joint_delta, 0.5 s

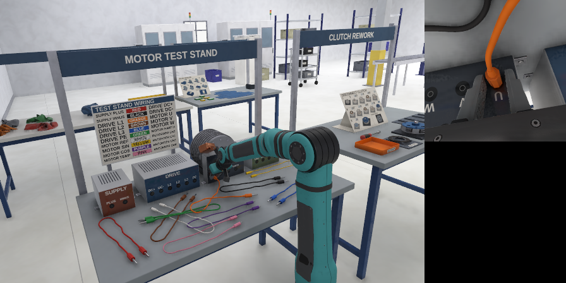R joints 4 0 115 6 24 -10, 769 -38 48, 65 0 -76, -1 100 -1, 27. Base. Camera -438 643 735, 82 -46 -33, -51 -86 -5

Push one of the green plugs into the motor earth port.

R487454495572575397494 B500500500
